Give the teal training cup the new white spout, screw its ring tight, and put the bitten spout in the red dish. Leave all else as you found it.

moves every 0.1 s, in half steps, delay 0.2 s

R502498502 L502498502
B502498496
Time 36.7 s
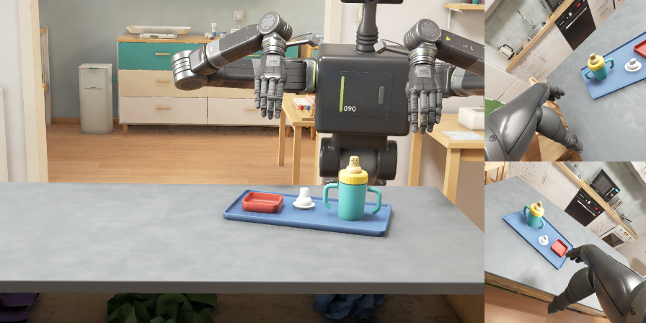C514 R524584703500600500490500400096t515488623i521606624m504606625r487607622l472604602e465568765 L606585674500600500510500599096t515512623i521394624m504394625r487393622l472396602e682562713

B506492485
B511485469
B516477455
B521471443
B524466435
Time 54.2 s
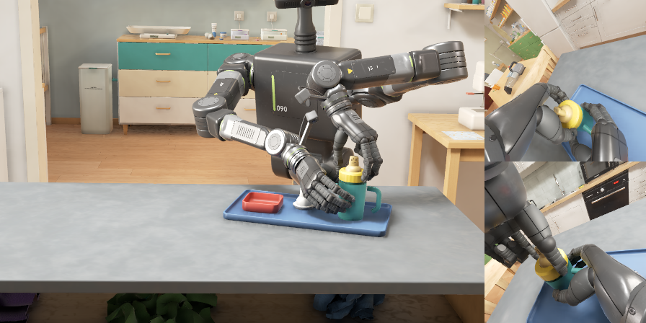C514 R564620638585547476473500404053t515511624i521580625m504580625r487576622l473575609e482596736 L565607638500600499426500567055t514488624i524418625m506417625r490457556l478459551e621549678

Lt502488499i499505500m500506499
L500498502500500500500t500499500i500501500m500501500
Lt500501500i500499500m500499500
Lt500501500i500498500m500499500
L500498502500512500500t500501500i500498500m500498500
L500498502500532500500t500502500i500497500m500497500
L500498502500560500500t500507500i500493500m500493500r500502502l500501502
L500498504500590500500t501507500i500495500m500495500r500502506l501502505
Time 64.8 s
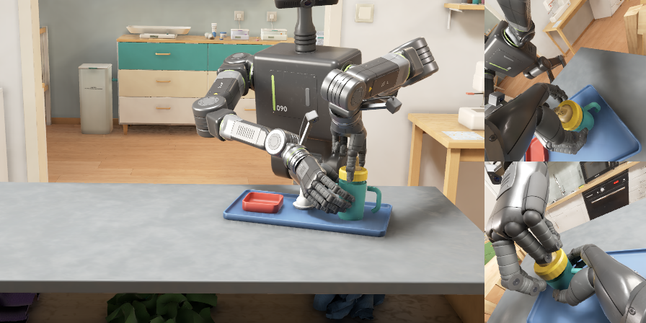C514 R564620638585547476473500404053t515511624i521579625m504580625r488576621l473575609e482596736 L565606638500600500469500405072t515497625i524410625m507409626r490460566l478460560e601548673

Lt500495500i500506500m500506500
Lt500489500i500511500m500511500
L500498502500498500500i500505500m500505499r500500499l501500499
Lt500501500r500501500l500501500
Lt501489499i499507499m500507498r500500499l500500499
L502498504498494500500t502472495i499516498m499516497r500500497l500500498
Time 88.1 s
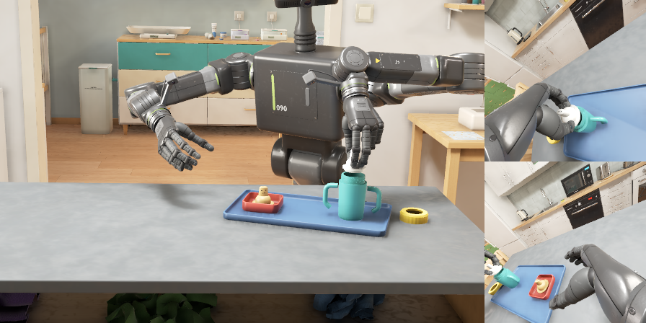C514 R479603663585547476472500404090t515494625i521599625m504599625r487599622l472599605e430592775 L565600638500600500481500598027t515475624i523433625m506432625r490458558l479459553e637556684

Lt501487497i499506499m500506498r500499498l500499498
Lt501491498i499505499m500505498
L500500504498500502500t500493498i499504499r500499498
L500504504498500504500t500494499i499503499m500504499l500500499
L500508504498500504500t500495499i500502499m500503499
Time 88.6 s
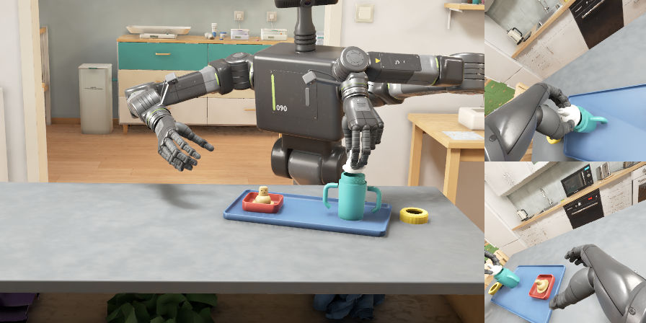C514 R479603663585547476472500404090t515494625i521599625m504599625r487599622l472599605e430592775 L565600638500600500481500598025t515473624i524433625m506432625r490457557l478458552e637556684

L500510504t500494499
L500512504
L500510504t500492499i499503500
L500506502t501492498m500504499
L500502502t501491498i499504499m500505499
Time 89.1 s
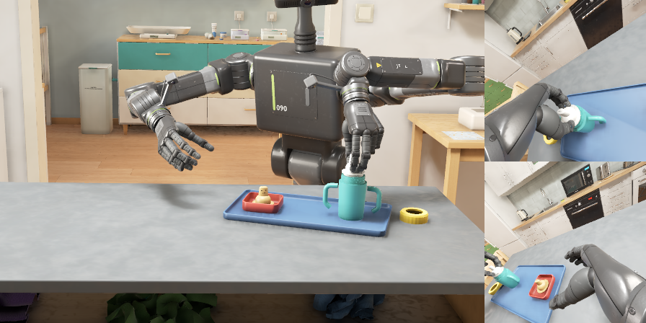C514 R479603663585547476472500404090t515494625i521599625m504599625r487599622l472599605e430592775 L565603638498600499481501598026t515474624i524433625m506432625r490457557l478458551e638558684

L500500502t500494499m500504499
Lt500496499i500503499m500503499l500500501
Li500502500r500501501
Lt500496499r500501502l501501502
R502498502t500499500i500501500m500501500r500501500l500502499 Lt500497500i500501500m500502500
R514496499 Lt500499500m500501500r500499500l500500499
R532494493i500501500r500501500 Lt500501500i500499500m500499500r500499498
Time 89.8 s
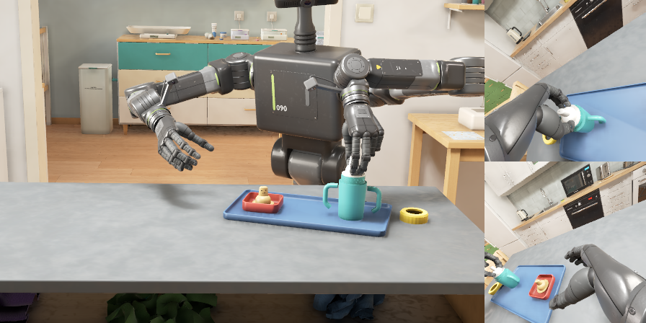C514 R479603663585547476472500404090t515494625i521599625m504599625r487599622l472599605e430592775 L565603638498600499481501598026t515474624i524433625m506433625r490458558l478459552e639558684

R563490484 Lt500501500m500499500
R587488477 L500498502t500502500i500498500m500498500
R605486472e528466445 L500492502t500502500i500497500m500497500
R611486470e534462441 L500482502t500505500i500494500m500494500r500501501l500500501
R611486470e540464437 L500466504t500510500i500489500m500489500r500502503
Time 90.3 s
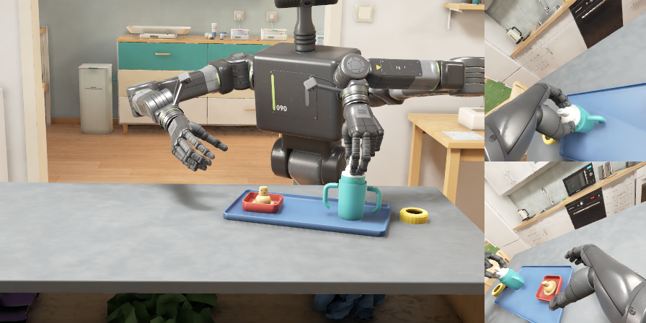C514 R493602659585547476473500404092t515493625i521600625m504600625r487600622l472601604e434588767 L565604638498600499481501598030t515476624i524431625m506430625r490457557l478459551e638558684

R613488472e548470436 L502456504500500498500t500515500i500485500m500486500r500503504l501502505
R613488472e556474436 L512462504502498496500t500517500i500483500m500484500r500501506l501501503
R613486470 L528478503t500514500i500486500m500486500
R611486470 L552512504502494498500t500509500r500499503l500500502
R609494472 L572540505500492500500r500500502
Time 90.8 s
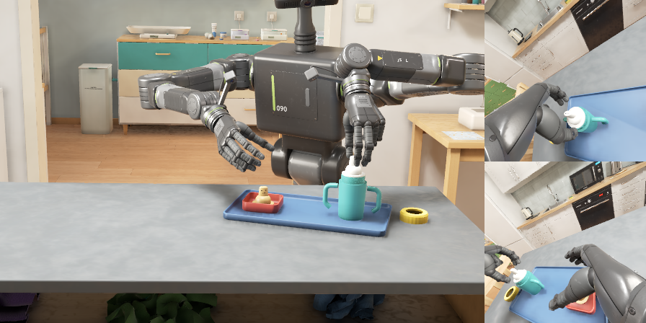C514 R521599651585547476473500404092t515493625i521600625m504600625r487600622l472601604e447581752 L567596638499600499480501598068t515495625i524411626m507411626r490460563l479460555e639556685

R595508476 L584558505500492500500
R579526479 L586564505500492500500r500500502l500500502
R561544484 L586566505500490498500
R546554490 L584566507500490498500
R530548495 L576562507500492500500l501501501
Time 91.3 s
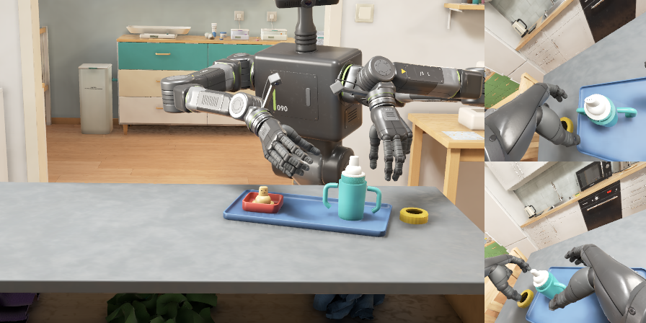C514 R544601645585547476473500404092t515493625i521600625m504600625r487600622l472601604e460583742 L584606638499600500474500597080t515501625i524406626m507405626r491460565l478460558e651566692

R520532497 L562556504500494500500
L538542503
R502504502 L520526503
L506512502
hold
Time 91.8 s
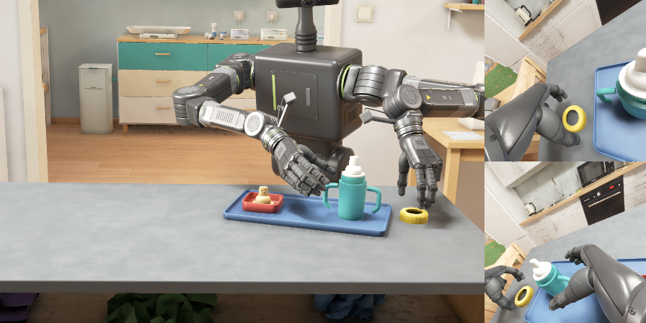C514 R551611643585547476473500404092t515493625i521600625m504600625r487600622l472601604e467590740 L600622639500600500469500595080t515501625i524406626m507405626r491459566l479461559e661576704

hold
hold
R506502500t500504500i500495500m500495500r500496500l500496502 L500502504
R514508499 L500508502
R524518495t500503500r500496500 L500516502
R532524491t500502500i500498500 L500522502
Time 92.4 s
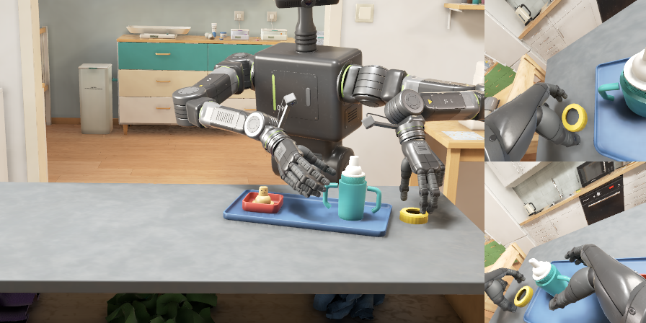C514 R551611642585547476472500404090t515494625i521599625m504599625r487599622l472600605e468590739 L601624639500600500469500595080t515501625i524406626m507405626r491459566l479461559e661577704

R538528489t500510501i500494501m500497500 L500524502
R540526490t500501500i500499500m500499500 L500520502
R536520491i500502500m500501500 L500514502
R530514495 L498506502
R520508497m500501500
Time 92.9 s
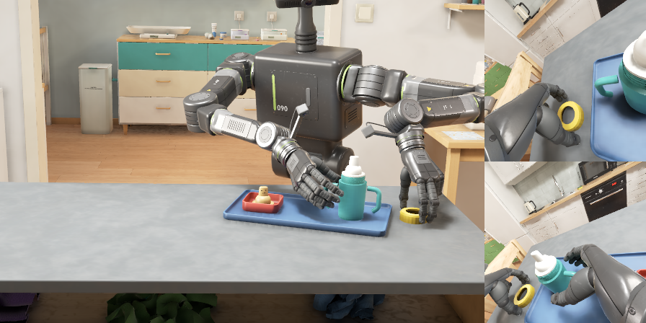C514 R561618639585547476473500404077t515501625i521592626m504594625r488596622l472597606e478594737 L601630639500600500469500595080t515501625i524406626m507405626r491459566l479461559e661577704

R512504498
L500498504
hold
hold
hold
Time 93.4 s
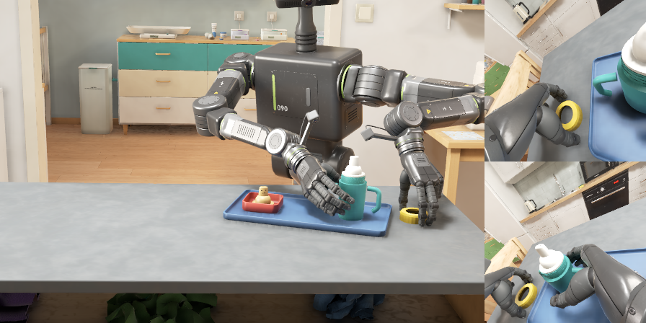C514 R564620638585547476472500404082t515499625i521595626m504595625r488596622l472597606e482595736 L601630639500600500469500595080t515501625i524406626m507405626r491459566l479461559e661577704

Rt500504500i500495500m500494500r500495500l500496502 Lt500496500i500505500m500505500
Rt500509500i500490500m500489500r500489500l500490503 Lt500490500i500510500m500511500
R500498506t500510500i500489500m500488500r500489500l500490502 Lt500489500i500511500m500512500
Rt500509500i500489500m500488500r500489500l500492501 Lt500490500i500510500m500506500
Rt500509500i500496500m500495500r500495500l500495500 Lt500497500i500504500m500505500
Rt500507500i500495500m500495500r500495500l500495500 L500498502t500495500i499503500m500504499r500500499
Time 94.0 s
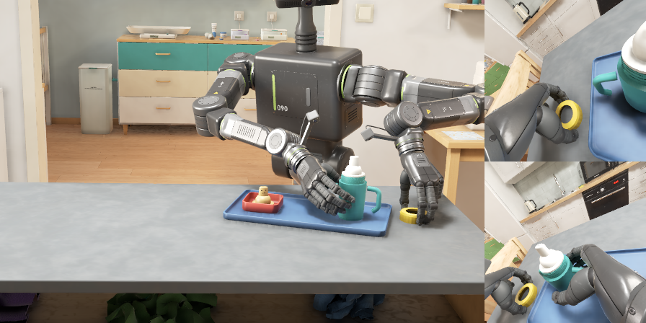C514 R565620639585547476472500404058t515509625i521582626m504582625r488583622l472585609e481595736 L601631639500600500469500595059t515491625i524417626m507417626r491459566l479461559e661577704

Rt501505499m500498499r500495500l500494500 Lt502477497i499511499m499512497r500500497l500499498
Rt502522497i500487498m500493498 Lt503461491i498519497m499518495l500500497
Rt503538491i500479496m500488497 L500492504t503457488i498521496m499520494r499500497l501500497
Rt503542489i499478495m500488497r500494499 L500486504t503459489i498523496m500522495r499500497l501500498
Rt503541488i499476495m500485497l500499500 L500468502t502464491i498520496m500520495r500500497l501499498
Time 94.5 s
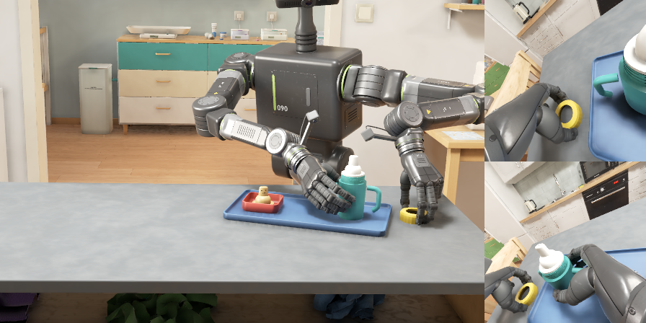C514 R564620639585547476472500404053t515512624i521579625m504580625r487578622l472578609e481595736 L601631639500600500469500595055t515489624i524418626m506419625r491459564l479461557e661577704

Rt502537490i499477495l500496500 L500448502t502470494i499517497m500516496r500500497l500500498
R500500502t501532493i500480497m501487498 L500422502t501477496i499513498m500512497r500500497l500500498
Rt500527495i500483497m501490498r501496499 L498404502t501483498i499509499m500509498l500500498
R500502504t500521497i500487498m501491499r501497499 L498390502t500487499i499507500m501507499r500499497l500499498
Rt499516498i500490499m500493499r500498500 L498384502500498500500t500490500i500505500m501505500
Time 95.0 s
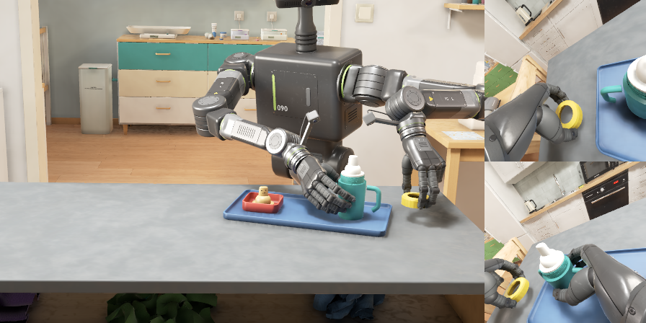C514 R565620638585547476472500404052t516512625i521579626m504579625r487577622l472574609e482595736 L602617639500600500469500595055t515490624i524419625m506419625r490460559l479460553e661576704

Rt499513498i499492499m500494499r500499500 L492388502t500488499m500506499l500499499
Rt499512499 L478398503500498500500t501481498i499508499m500509498r500499499l500499499
Rt499518498i499490499m500493499r500498500e504500498 L452426502500494498500t502473496i498513498m500513497e462450459
Rt500524496i500487498m500492498 L424452499500490498500t502472495r499499499e450436450
Rt500527496i500486498m500491499r500497500 L402476498500486500500r499499499l500499500e430428443
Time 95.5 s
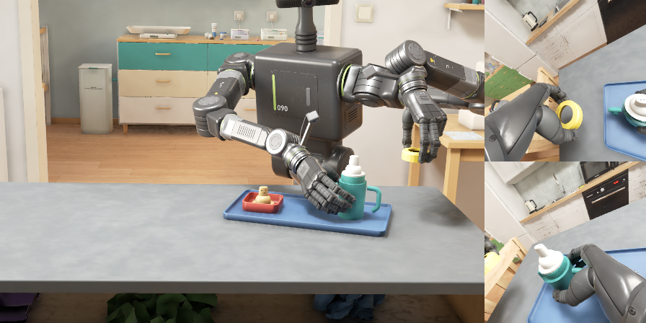C514 R565621639585547476472500404054t515510624i521579625m504579625r488577622l472574609e482596736 L599593639499600500467500594056t515490624i524419626m506419625r490458557l478459551e658571699

L388492498500486500500t501474496
Rt500525496 L388502500500484500500t501476497i499512499m500512498
Rt500524496i499487498 L398506500500482500500t501478497i499511499m500511498
L426518501500478500500t501480498i499510499m500510498
Rt500522497i499488498m500492498 L454528500498472500500t501481498
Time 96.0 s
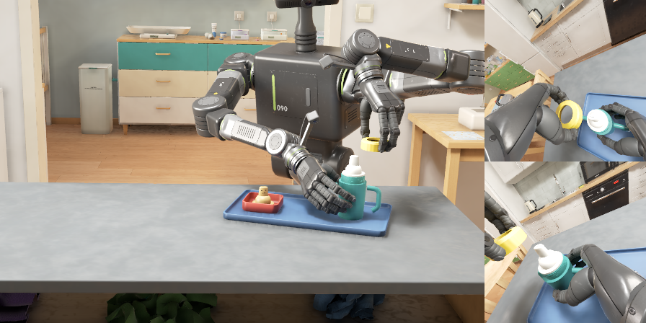C514 R565621639585547476473500404053t515511624i522578625m504579626r488576622l472574609e482596736 L572590638500600500454500589055t515490624i524419626m507419626r489457556l478458551e635553683

Ri499489498 L478536501500468502500t501482498i499509499m500509498e463494483
Rt500521497 L492536502500466502500e468490489
L498528502500474502500t501481498e480488495
Rt500522497 L500518504500482500500e488492498
Rt500523497i499488499 L500506502t501480498i499510499m500510498
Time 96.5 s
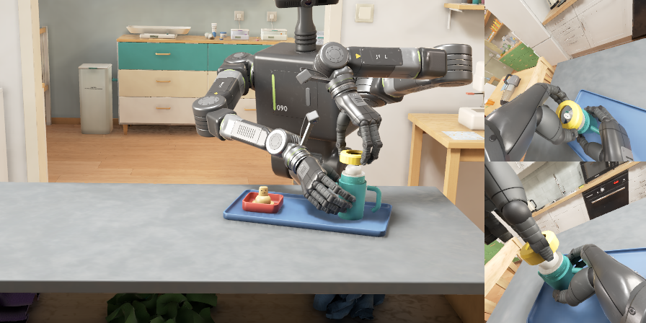C514 R565621639585547476473500404053t515511624i521578625m504579625r487576622l472574609e482595736 L565598638500600500435500576056t515490624i524419625m507419625r489457556l478458551e625551679

L500500502500496500500
hold
hold
L500500504
Rt500521497i499489498m500493499 L500504504
L500508506
